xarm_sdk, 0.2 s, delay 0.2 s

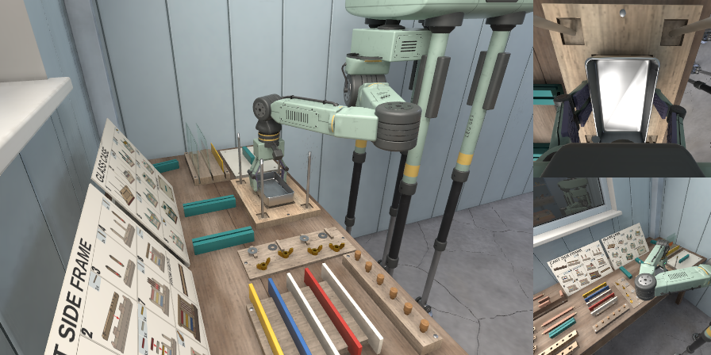R 561 14 769, 0 -1 -100, -100 0 0, 89. Base. Camera 885 871 1252, -31 -84 -45, -94 35 -1
arm.set_servo_cartesian([560.8, 13.9, 769.4, 179.9, -0.7, -90.0])
arm.set_gripper_position(633)
base.move(0.0, 0.0, 0.0)

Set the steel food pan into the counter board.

arm.set_servo_cartesian([561.3, 14.3, 764.4, 180.0, -0.7, -90.0])
arm.set_gripper_position(567)
